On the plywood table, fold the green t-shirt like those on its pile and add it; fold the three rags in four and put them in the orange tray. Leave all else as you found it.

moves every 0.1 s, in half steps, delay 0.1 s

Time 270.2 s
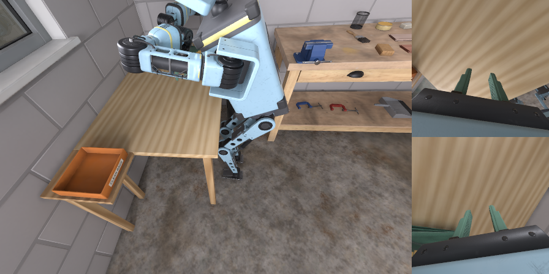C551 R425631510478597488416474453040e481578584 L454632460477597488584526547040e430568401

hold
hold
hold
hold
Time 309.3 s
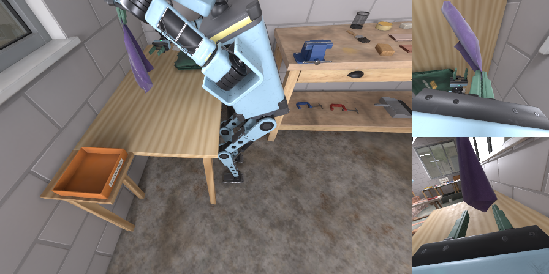C551 R406623525468507406405500532052e499603591 L396565484470591530409464520002e451530403

hold
hold
hold
hold
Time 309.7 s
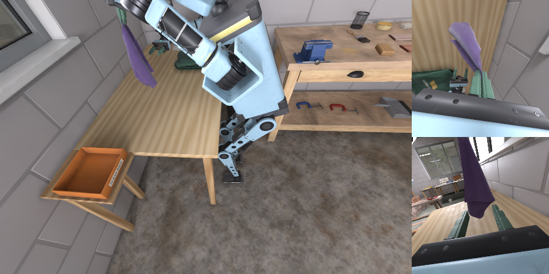C551 R406623525468507406405500532052e499603591 L396565484470591530409464520002e451530403

hold
hold
hold
hold
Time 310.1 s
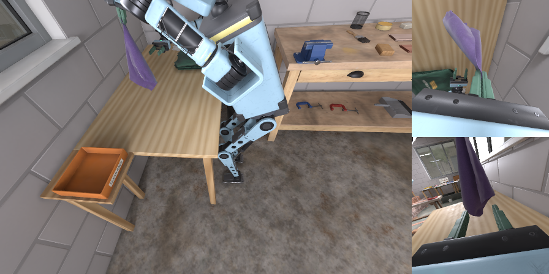C551 R406623525468507406405500532052e499603591 L396564484470591530409464520002e451530403

hold
hold
hold
hold
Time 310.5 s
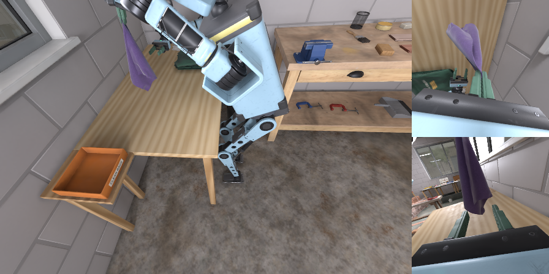C551 R406623525468507406405500532052e499603591 L396564484470591530409464520002e451530403

hold
hold
hold
hold
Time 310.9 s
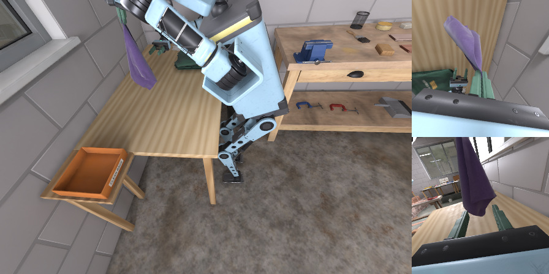C551 R406623525468507406405500532052e499603591 L396564484470591530409464520002e451530403

hold
hold
hold
hold
